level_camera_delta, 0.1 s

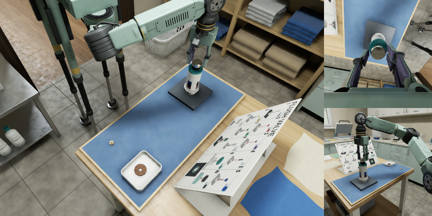R 169 591 688, 0 100 0, -88 1 47, 48. Base. Camera 804, 4 80 60, 100 -5 0

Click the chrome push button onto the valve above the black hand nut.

R500501500500500500522 B500500500
